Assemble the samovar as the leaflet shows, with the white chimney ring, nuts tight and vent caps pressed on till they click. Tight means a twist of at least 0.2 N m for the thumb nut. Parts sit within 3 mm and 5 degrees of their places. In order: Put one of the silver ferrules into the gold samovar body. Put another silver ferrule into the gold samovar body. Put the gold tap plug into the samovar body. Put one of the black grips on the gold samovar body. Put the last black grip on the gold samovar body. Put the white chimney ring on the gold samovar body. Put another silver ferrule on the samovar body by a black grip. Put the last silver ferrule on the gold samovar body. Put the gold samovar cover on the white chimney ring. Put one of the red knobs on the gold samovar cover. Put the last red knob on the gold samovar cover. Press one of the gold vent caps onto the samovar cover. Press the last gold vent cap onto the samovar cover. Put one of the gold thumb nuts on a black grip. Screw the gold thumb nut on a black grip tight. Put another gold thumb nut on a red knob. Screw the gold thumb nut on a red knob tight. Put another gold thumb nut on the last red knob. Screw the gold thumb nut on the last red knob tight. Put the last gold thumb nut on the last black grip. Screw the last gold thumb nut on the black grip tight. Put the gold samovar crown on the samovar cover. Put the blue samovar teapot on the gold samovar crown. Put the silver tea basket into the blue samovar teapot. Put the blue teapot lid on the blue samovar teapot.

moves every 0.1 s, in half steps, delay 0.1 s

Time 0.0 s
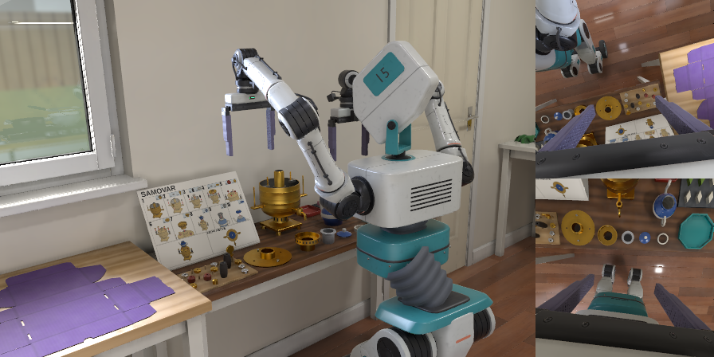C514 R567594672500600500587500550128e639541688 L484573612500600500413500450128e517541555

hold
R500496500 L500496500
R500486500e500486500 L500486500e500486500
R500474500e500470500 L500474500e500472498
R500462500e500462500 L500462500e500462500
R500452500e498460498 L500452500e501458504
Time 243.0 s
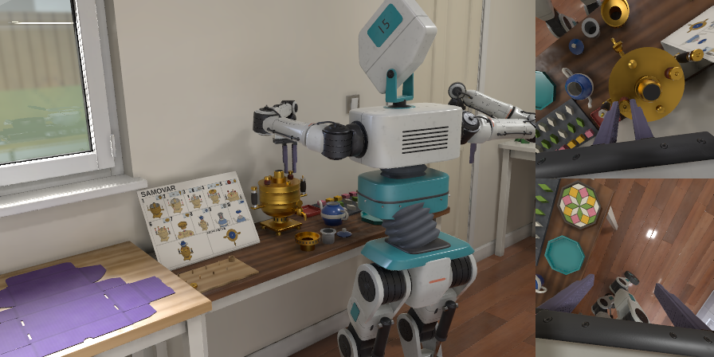C514 R675611717500600500580500439128e736577689 L518624751500600500400500500023e495560679

L500502500500602500500
L500502500500602500500e500502500
L500502500500602500500
L500502500500602500500
L500502500500602500500
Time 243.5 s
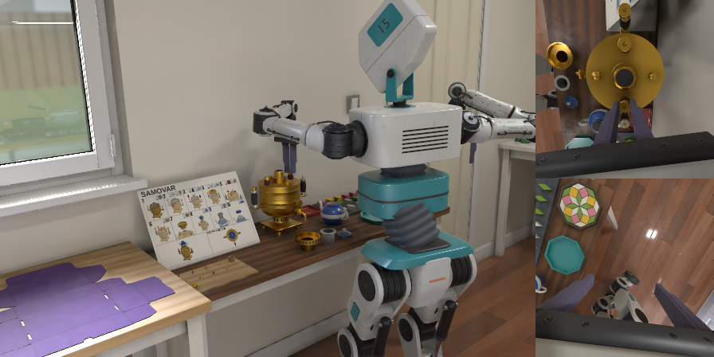C514 R675611717500600500580500439128e736577689 L518624751500600500436500577023e495561679

L500502500500602500500e500496498
L500502500500602500500
L500502500500602500500
L500502500500602500500
L500502500500604500500
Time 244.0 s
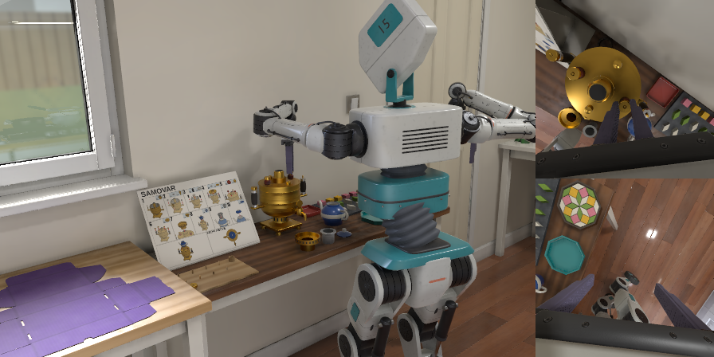C514 R675611717500600500580500439128e736577689 L518625751500600500528500596023e495562679

L500502500500604500500e500500500
L500502500500602500500
L500502500500602500500
L500502500500594500500
L500502500500558500500e500498500
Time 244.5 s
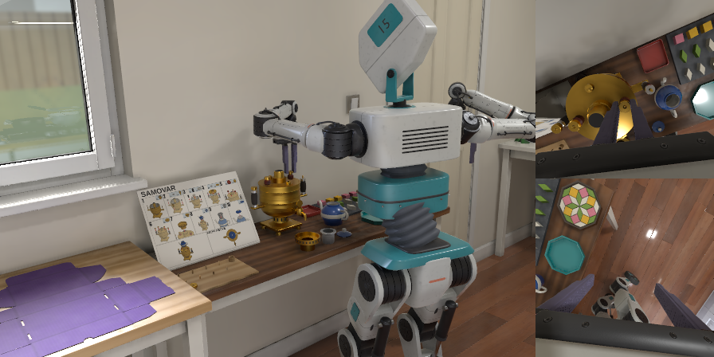C514 R675611717500600500580500439128e736577689 L518625751500600500596500529023e495563679

L500502498500520500500
hold
hold
L500502500500500500511
hold
hold
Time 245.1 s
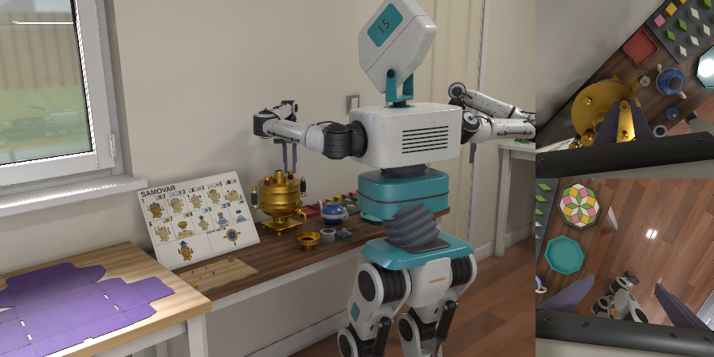C514 R675611717500600500580500439128e736577689 L518625751500600500600500503023e495563679

hold
L500498500500476500500
L500498500500434500500
L500500500500406500500
L500500500500398500500e500494498
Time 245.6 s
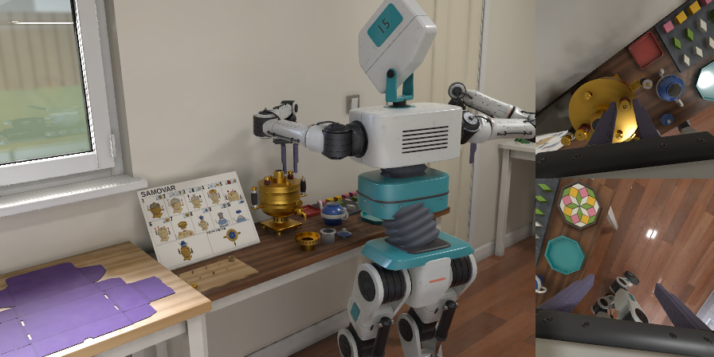C514 R675611717500600500580500439128e736577689 L518625751500600500593500535034e495563679

L500500500500398500500
L500498500500398500500
L498500500500398500500e500494500
L498500500500398500500
L500500500500398500500
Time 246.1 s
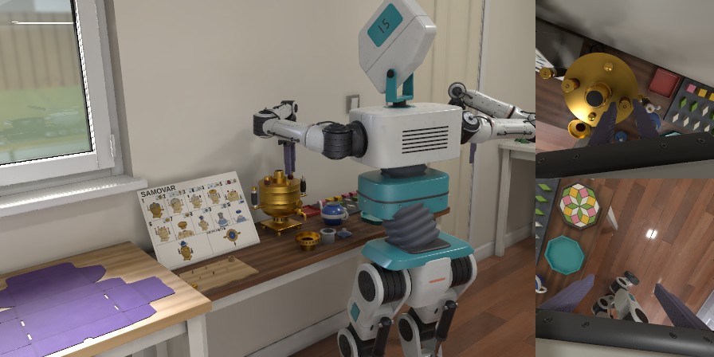C514 R675611717500600500580500439128e736577689 L518625751500600500532500595034e495562679

L500500500500398500500
L500500500500398500500e500494498
L500500500500398500500
L500500500500398500500
L500500500500400500500e503494504
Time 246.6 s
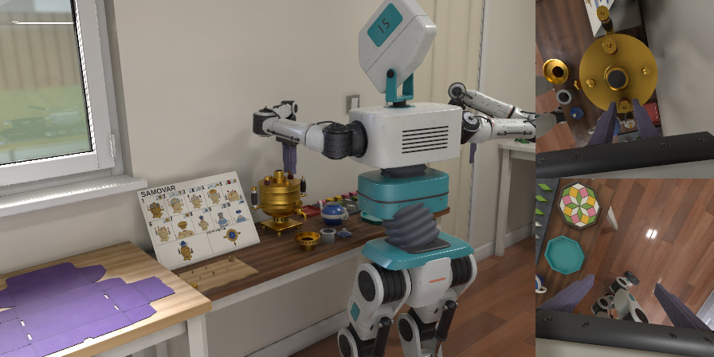C514 R675611717500600500580500439128e736577689 L518625751500600500431500573034e495561679

L500500500500400500500
L502500500500398500500
L500502498500398498500e500494500
L500500500500398498500
L500498500500398500500
